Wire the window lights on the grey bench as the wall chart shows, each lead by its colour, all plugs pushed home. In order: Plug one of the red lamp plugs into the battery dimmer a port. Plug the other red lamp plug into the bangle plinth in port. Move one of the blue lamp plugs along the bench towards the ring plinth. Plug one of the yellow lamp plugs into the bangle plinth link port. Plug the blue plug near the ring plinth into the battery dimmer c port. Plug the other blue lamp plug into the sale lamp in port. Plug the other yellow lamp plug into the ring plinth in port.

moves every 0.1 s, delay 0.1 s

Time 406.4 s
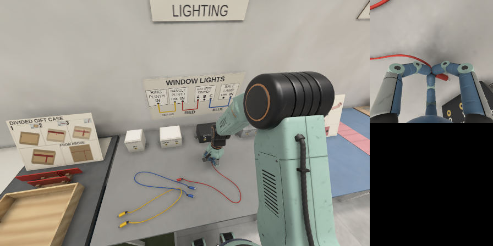C543 R539669348500600500475500597005t500490632i509504632m490505632e544533301 E491543

hold
Ri496499498
hold
R498493505500501500500
R496483512501503500500
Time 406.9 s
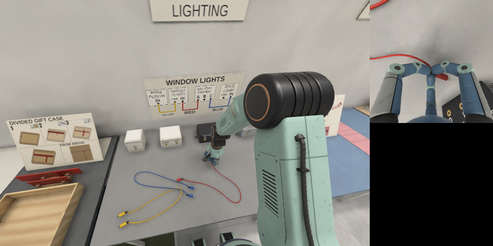C543 R539668349500600500475500597005t500490632i509504633m490505632e544533301 E491543

R493485522502505500500
R490494533502506500500
R490505537501506500500
R491512534501506500500
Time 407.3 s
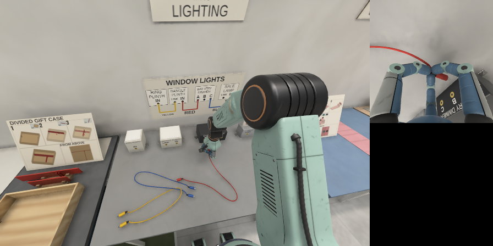C543 R536664360500600502482498598005t500490632i509504633m490505632e543534302 E491543

R493513527501505500500
R496512520
R498508511
hold
